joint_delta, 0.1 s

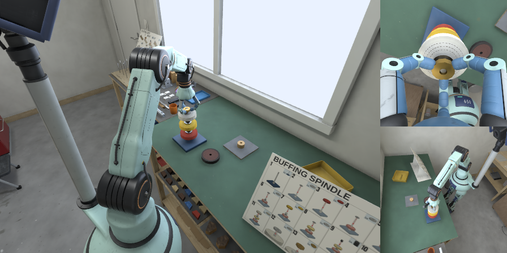R joints -25 35 78 -2 62 135, 529 243 213, 0 0 -100, -33 -94 0, 30, tips 0 -24 132, 20 12 132, -19 11 132. Torso joints 318. Base. Camera -147 -400 824, 58 54 -61, 64 -76 -6

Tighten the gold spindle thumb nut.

R498499500501500776485t500509495i488491492m512491492 B500500500
